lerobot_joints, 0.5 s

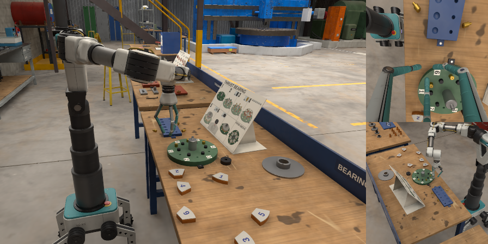R joints 85 57 -101 112 -100 78 -95, 422 -216 893, 0 -2 -100, 88 -47 1, 37, tips 0 -24 199, 21 13 199, -23 13 199. Torso joints 418. Base. Camera 123 -1410 1434, 28 89 -37, 96 -29 1
{"j1.pos": 84.7, "j2.pos": 57.1, "j3.pos": -101.2, "j4.pos": 111.7, "j5.pos": -100.2, "j6.pos": 77.7, "j7.pos": -95.4, "grip.pos": 21, "thumb_x.pos": 0.0, "thumb_y.pos": -24.5, "thumb_z.pos": 198.7, "index_x.pos": 20.9, "index_y.pos": 12.7, "index_z.pos": 199.0, "middle_x.pos": -22.7, "middle_y.pos": 13.2, "middle_z.pos": 199.4, "t1.pos": 418.0, "forward.pos": 0.0, "left.pos": 0.0, "turn_left.pos": 0.0}

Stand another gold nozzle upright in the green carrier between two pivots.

{"j1.pos": 79.6, "j2.pos": 36.8, "j3.pos": -98.4, "j4.pos": 113.6, "j5.pos": -104.7, "j6.pos": 80.1, "j7.pos": -28.5, "grip.pos": 22, "thumb_x.pos": 0.0, "thumb_y.pos": -25.1, "thumb_z.pos": 198.7, "index_x.pos": 21.8, "index_y.pos": 13.1, "index_z.pos": 199.0, "middle_x.pos": -23.6, "middle_y.pos": 13.7, "middle_z.pos": 199.4, "t1.pos": 417.6, "forward.pos": 0.0, "left.pos": 0.1, "turn_left.pos": 0.0}
